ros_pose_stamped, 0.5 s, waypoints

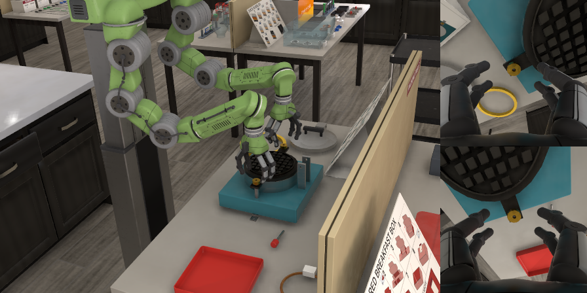R 444 -93 168, 0 0 -100, 95 -32 0, 75, tips 18 -45 146, 18 46 147, -18 45 146, -18 -45 146. L 445 172 167, 0 0 -100, -54 -84 0, 75, tips 18 45 147, 18 -46 147, -18 -45 147, -18 46 146. Base. Camera 1061 -1465 1092, -42 77 -48, 89 44 -7
right_pose: {position: {x: 0.4436, y: -0.0933, z: 0.1678}, orientation: {x: -0.812, y: -0.584, z: -0.001, w: 0.002}}
right_gripper: {position: 0.0750}
right_thumb: {thumb_x: 0.0184, thumb_y: -0.0452, thumb_z: 0.1464}
right_index: {index_x: 0.0184, index_y: 0.0458, index_z: 0.1465}
right_middle: {middle_x: -0.0184, middle_y: 0.0448, middle_z: 0.1461}
right_ring: {ring_x: -0.0184, ring_y: -0.0447, ring_z: 0.1461}
left_pose: {position: {x: 0.4446, y: 0.1716, z: 0.1673}, orientation: {x: 0.960, y: -0.282, z: -0.001, w: 0.000}}
left_gripper: {position: 0.0752}
left_thumb: {thumb_x: 0.0185, thumb_y: 0.0451, thumb_z: 0.1469}
left_index: {index_x: 0.0184, index_y: -0.0460, index_z: 0.1469}
left_middle: {middle_x: -0.0184, middle_y: -0.0452, middle_z: 0.1465}
left_ring: {ring_x: -0.0184, ring_y: 0.0456, ring_z: 0.1464}
base: {forward: 0.0000, left: 0.0000, turn_left: 0.000}

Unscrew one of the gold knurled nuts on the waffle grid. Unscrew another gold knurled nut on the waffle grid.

right_pose: {position: {x: 0.4444, y: -0.0935, z: 0.1517}, orientation: {x: -0.811, y: -0.584, z: -0.001, w: 0.002}}
right_gripper: {position: 0.0325}
right_thumb: {thumb_x: 0.0184, thumb_y: -0.0225, thumb_z: 0.1465}
right_index: {index_x: 0.0184, index_y: 0.0228, index_z: 0.1466}
right_middle: {middle_x: -0.0184, middle_y: 0.0224, middle_z: 0.1461}
right_ring: {ring_x: -0.0184, ring_y: -0.0223, ring_z: 0.1462}
left_pose: {position: {x: 0.4449, y: 0.1719, z: 0.1510}, orientation: {x: 0.960, y: -0.280, z: 0.000, w: 0.000}}
left_gripper: {position: 0.0328}
left_thumb: {thumb_x: 0.0184, thumb_y: 0.0226, thumb_z: 0.1469}
left_index: {index_x: 0.0184, index_y: -0.0230, index_z: 0.1470}
left_middle: {middle_x: -0.0184, middle_y: -0.0222, middle_z: 0.1466}
left_ring: {ring_x: -0.0184, ring_y: 0.0224, ring_z: 0.1465}
base: {forward: -0.0001, left: 0.0001, turn_left: 0.000}
